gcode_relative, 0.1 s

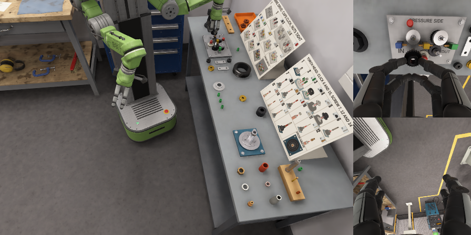R 411 -224 965, -11 -35 -93, 89 -45 6, 126, tips 18 -74 147, 18 74 147, -18 74 147, -18 -74 147. L 116 465 902, -2 -6 -100, 94 -35 0, 23, tips 19 19 146, 18 -19 146, -18 -6 141, -18 6 141. Base. Camera 1103 -309 1761, -48 27 -83, 45 89 2

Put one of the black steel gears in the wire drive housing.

T2 G91 G1 X0.1 Y-0.3 Z-1.1 A0.0 B0.0 C0.0 S7.7
